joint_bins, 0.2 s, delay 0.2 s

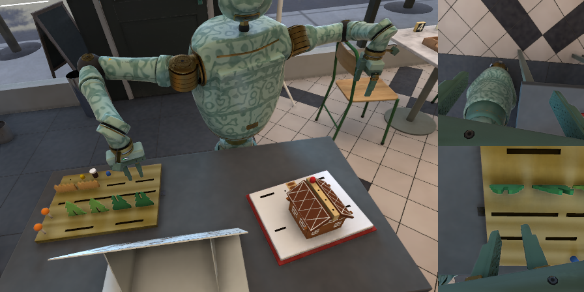R joints 83 123 -89 129 115 -89 39, 216 -517 114, 0 0 -100, -11 -99 0, 28. L joints 137 103 -111 132 147 -137 145, 297 433 200, 0 0 -100, 88 -48 0, 110. Torso joints 296. Base. Camera 869 -467 763, -67 28 -69, 45 89 -7

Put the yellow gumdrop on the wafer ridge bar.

136 143 117 108 128 132 93 64 128 128 129 128 129 127 129 255 127 128 128 128
